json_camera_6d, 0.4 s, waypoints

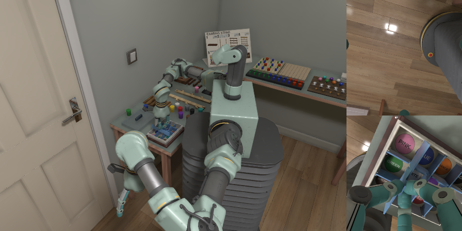R -70 63 1400, -4 79 61, 57 -48 67, 0, tips 0 -9 146, 6 4 146, -5 4 146. L -106 273 810, 2 80 60, -18 -59 79, 142, tips 0 82 147, 71 -41 147, -71 -41 147. Base. Camera 966, -2 -80 -60
{"right": {"position": [-0.070, 0.063, 1.400], "rotation": [-0.823, -0.369, 0.432, 0.567, -0.485, 0.666], "gripper": 0.000, "thumb": [0.000, -0.009, 0.146], "index": [0.006, 0.004, 0.146], "middle": [-0.005, 0.004, 0.146]}, "left": {"position": [-0.106, 0.273, 0.810], "rotation": [-0.983, 0.126, -0.133, -0.182, -0.587, 0.789], "gripper": 0.142, "thumb": [0.000, 0.082, 0.147], "index": [0.071, -0.041, 0.147], "middle": [-0.071, -0.041, 0.147]}, "base": [0.000, 0.000, 0.000]}

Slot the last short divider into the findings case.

{"right": {"position": [-0.070, 0.062, 1.402], "rotation": [-0.822, -0.369, 0.433, 0.568, -0.485, 0.665], "gripper": 0.003, "thumb": [0.000, 0.004, 0.139], "index": [-0.009, -0.006, 0.135], "middle": [0.011, -0.007, 0.135]}, "left": {"position": [-0.106, 0.273, 0.810], "rotation": [-0.985, 0.118, -0.128, -0.174, -0.589, 0.789], "gripper": 0.142, "thumb": [0.000, 0.082, 0.147], "index": [0.071, -0.041, 0.147], "middle": [-0.071, -0.041, 0.147]}, "base": [0.001, 0.000, 0.000]}
